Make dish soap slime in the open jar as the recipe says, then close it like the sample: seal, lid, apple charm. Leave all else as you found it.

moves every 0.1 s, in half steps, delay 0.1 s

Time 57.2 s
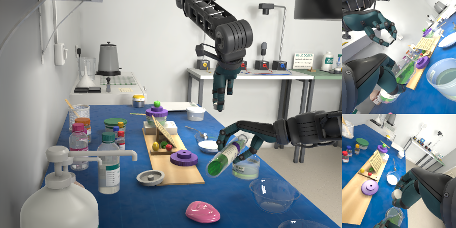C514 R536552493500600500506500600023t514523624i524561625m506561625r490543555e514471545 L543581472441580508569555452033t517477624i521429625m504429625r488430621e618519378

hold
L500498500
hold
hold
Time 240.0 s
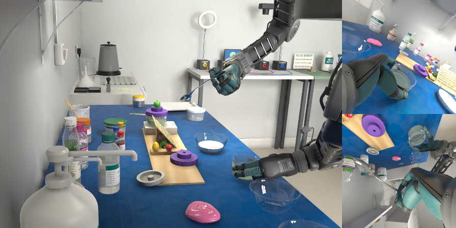C514 R532534505431466436529568433000t518539605i520550606m507545563r490543556e615497614 L560599490442546568576501565070t515494624i524409625m506408625r490457556e585528405

R563514459466504445500e539512474
R563514459466504445500e544514469
R560514461468504445500e547512466
R558514462468504445500
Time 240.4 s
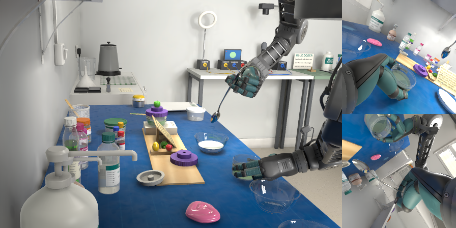C514 R546538496417485446549527417000t518539605i520550606m507545563r490543556e625501607 L560599490442546568576501565070t515494624i524409625m506408625r490457556e585528405

R553520465472502452500
R544530471478502462500e537512463
R527538482485502476500
R514546493
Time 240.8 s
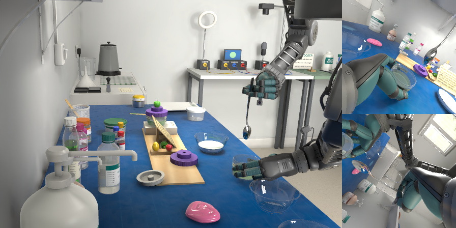C514 R556544489414502450550495414000t518539605i520550606m507545563r490543556e633503599 L560599490442545568576501565070t515494624i524409625m506408625r490457556e585528405

R502536499499500498500
hold
R500504500
hold
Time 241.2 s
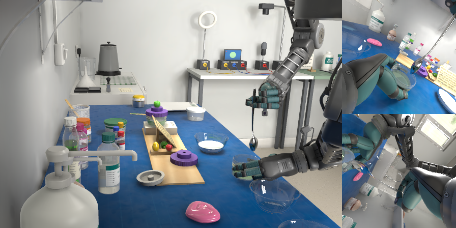C514 R556550488414503450550492414000t518539605i520550606m507545563r490543556e634505597 L560599490442546568576501565070t515494624i524409625m506408625r490457556e585528405

hold
R490508500
R478520497
R472538496e489528477
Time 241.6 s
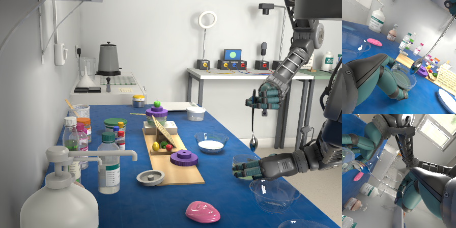C514 R556550489414503450550492414000t518539605i520550606m507545563r490543556e633505597 L560599490442546568576501565070t515494624i524409625m506408625r490457556e585528405

R476554497e496532462
R486556497e500528465
R494546499e498520475
R500534500
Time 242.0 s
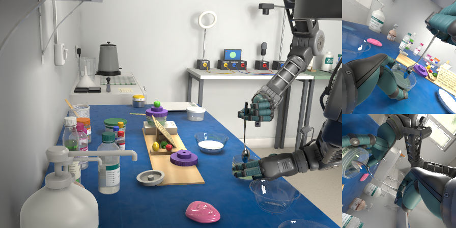C514 R551561488414503450550492414000t518539605i520550606m507545563r490543556e631512589 L560599490442546568576501565070t515494624i524409625m506408625r490457556e585528405

R502522500
R502512500
hold
R500502500
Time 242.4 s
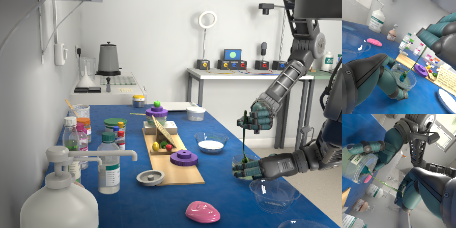C514 R551565488414503450550492414000t518539605i520550606m507545563r490543556e631513588 L560599490442546568576501565070t515494624i524409625m506408625r490457556e585528405

hold
R500500500
Lt502466495
R500502500
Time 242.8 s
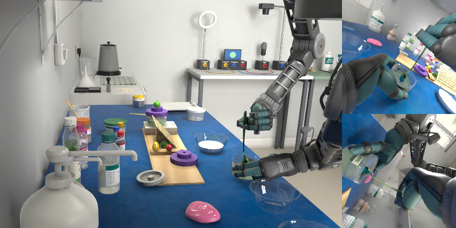C514 R551565488414503450550492414000t518539605i520550606m507545563r490543556e631513588 L560599490442546568576501565070t515494624i524409625m506408625r490457556e585528405

R500504500
R500506500
R500508500
R500508500
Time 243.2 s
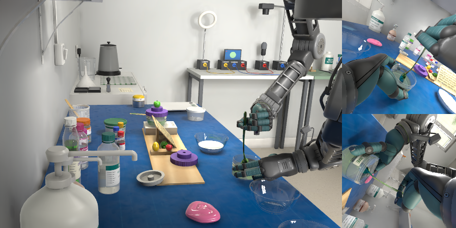C514 R551566488414503450550492414000t518539605i520550606m507545563r490543556e631514587 L560599490442546568576501565070t515494624i524409625m506408625r490457556e585528405

R500508500
R500506500
R500500500
hold
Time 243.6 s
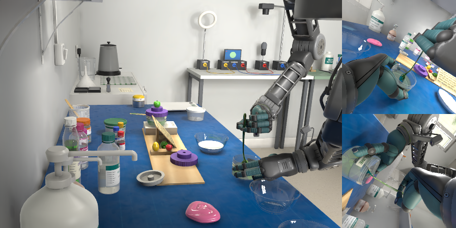C514 R551567487414503450550492414000t518539605i520550606m507545563r490543556e631514587 L560599490442546568576501565070t515494624i524409625m506409625r490457556e585528405

hold
hold
hold
hold
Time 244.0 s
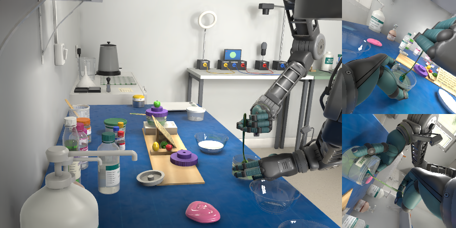C514 R551567487414503450550492414000t518539605i520550606m507545563r490543556e631514587 L560599490442546568576501565070t515494624i524409625m506408625r490457556e585528405

R500496502500498500500
R498492501
R484492496
R473496494
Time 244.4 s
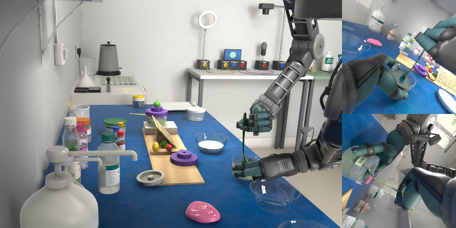C514 R551566488414503449551492414000t518539605i520550606m507545563r490543556e630514588 L560599490442545568576501565070t515494624i524409625m506408625r490457556e585528405

R484498517
R507498541
R535500525
R546500488
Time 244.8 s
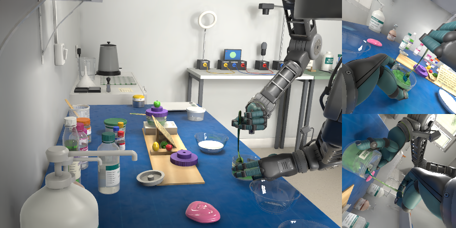C514 R549566492414503449551492414000t518539605i520550606m507545563r490543556e631512590 L560599490442545568576501565070t515494624i524409625m506408625r490457556e585528405

R527500453
R496500446
R465500475
R453500516
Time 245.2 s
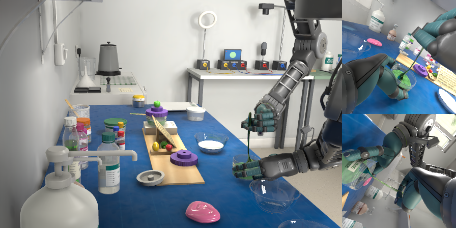C514 R553566484414503449551492414000t518539605i520550606m507545563r490543556e631515586 L560599490442546568576501565070t515494624i524409625m506409625r490457556e585528405

R475500547
R506500553
R534500522
R544500486
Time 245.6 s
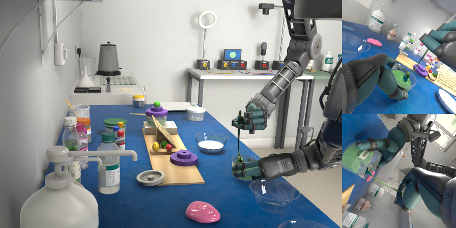C514 R550566492414503449551492414000t518539605i520550606m507545563r490543556e631512590 L560599490442545568576501565070t515494624i524409625m506408625r490457556e585528405

R525500454
R496500448
R467498476
R456500514
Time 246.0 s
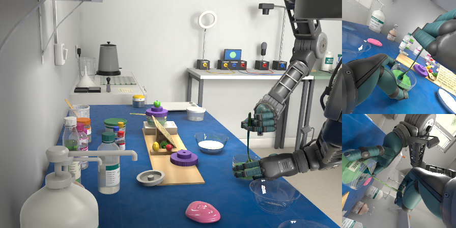C514 R552566484414503449551492414000t518539605i520550606m507545563r490543556e631515586 L560599490442546568576501565070t515494624i524409625m506409625r490457556e585528405

R475500546
R504500552
R533500524
R544500486
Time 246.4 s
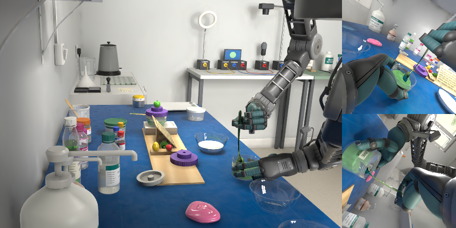C514 R549566491414503449551492414000t518539605i520550606m507545563r490543556e630513590 L560599490442545568576501565070t515494624i524409625m506408625r490457556e585528405

R527500455
R496500448
R467500476
R454500514
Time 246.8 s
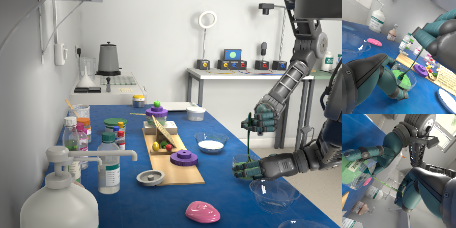C514 R553566484414503449551492414000t518539605i520550606m507545563r490543556e631515586 L560599490442546568576501565070t515494624i524409625m506409625r490457556e585528405

R473500545
R504500554
R535500525
R546500486
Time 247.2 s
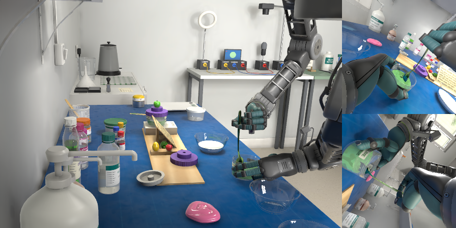C514 R549566492414503449551492414000t518539605i520550606m507545563r490543556e631512590 L560599490442545568576501565070t515494624i524409625m506408625r490457556e585528405

R525500453
R496500448
R467498476
R456500514
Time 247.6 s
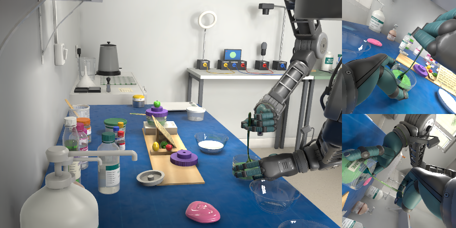C514 R553566485414503449551492414000t518539605i520550606m507545563r490543556e632514586 L560599490442546568576501565070t515494624i524409625m506409625r490457556e585528405

R473500545
R504500554
R533500524
R544500486
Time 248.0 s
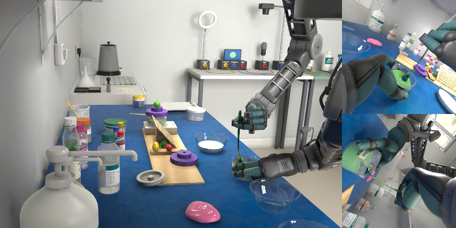C514 R549566492414503449551492414000t518539605i520550606m507545563r490543556e631512590 L560599490442545568576501565070t515494624i524409625m506408625r490457556e585528405

R527500453
R498500448
R467500476
R454500514
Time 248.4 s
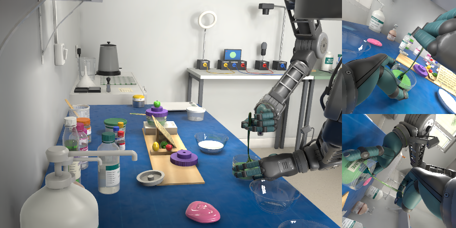C514 R553566484414503449551492414000t518539605i520550606m507545563r490543556e631515585 L560599490442546568576501565070t515494624i524409625m506409625r490457556e585528405

R473500545
R504500554
R535500525
R545500490
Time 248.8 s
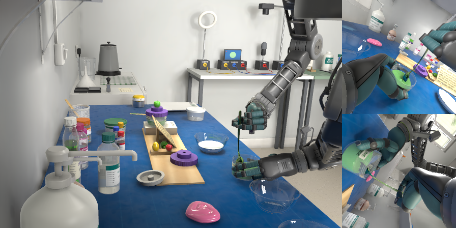C514 R549566491414503449551492414000t518539605i520550606m507545563r490543556e630513589 L560599490442545568576501565070t515494624i524409625m506408625r490457556e585528405

R534500479
hold
hold
hold
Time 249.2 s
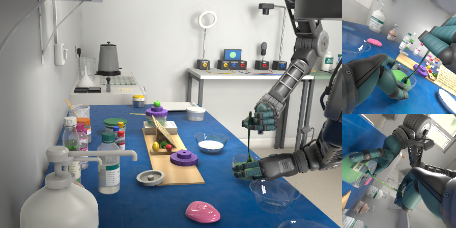C514 R555566489414503449551492414000t518539605i520550606m507545563r490543556e634511588 L560599490442546568576501565070t515494624i524409625m506409625r490457556e585528405

hold
hold
hold
hold
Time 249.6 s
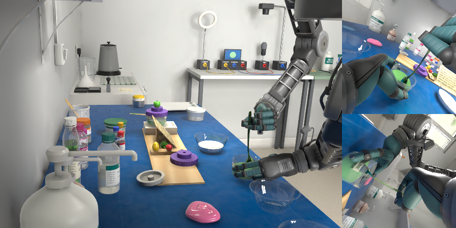C514 R555566489414503449551492414000t518539605i520550606m507545563r490543556e634511588 L560599490442546568576501565070t515494624i524409625m506408625r490457556e585528405

R494500474
R484500455
R465498473
R456500512
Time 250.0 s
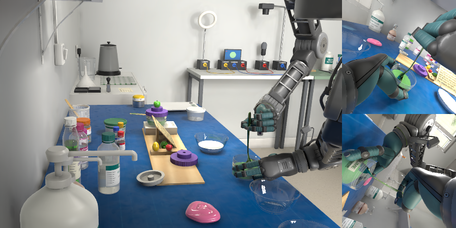C514 R553566485414503449551492414000t518539605i520550606m507545563r490543556e633514586 L560599490442545568576501565070t515494624i524409625m506409625r490457556e585528405

R473500547
R504500554
R535500525e519478517
R547500484
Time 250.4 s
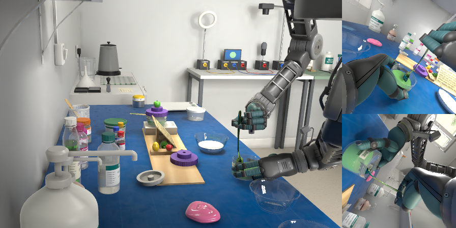C514 R549566492414503449551492414000t518539605i520550606m507545563r490543556e631512590 L560599490442545568576501565070t515494624i524409625m506408625r490457556e585528405

R525500453
R496500448
R467500476
R456500514
